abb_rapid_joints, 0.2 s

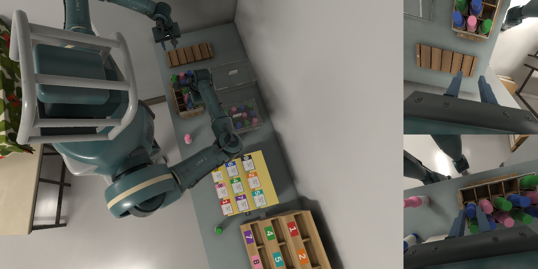R joints 66 -4 -96 76 82 -80 91, 335 113 890, -24 5 -97, 19 98 0, 25. L joints 88 79 -110 114 -100 69 -65, 364 378 950, 1 0 -100, -98 21 -1, 37. Torso joints 501. Base. Camera 171 -325 1973, 12 25 -96, 89 -46 0
T_ROB_R: MoveAbsJ [65.9,-4.0,-96.0,75.6,81.9,-79.7,91.5], vmax, fine, tool0;
T_ROB_R: g_MoveTo 25.1;
T_ROB_L: MoveAbsJ [87.7,79.2,-110.4,114.1,-100.4,69.3,-65.0], vmax, fine, tool0;
T_ROB_L: g_MoveTo 36.6;
Set_torso [501.2];
Set_base [0.0,0.0,0.0];

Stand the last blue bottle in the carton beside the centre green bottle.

T_ROB_R: MoveAbsJ [69.8,-2.0,-94.5,81.0,84.8,-82.0,94.3], vmax, fine, tool0;
T_ROB_L: MoveAbsJ [90.6,74.0,-114.6,117.6,-101.9,68.5,-56.2], vmax, fine, tool0;
Set_base [-0.1,0.0,0.0];
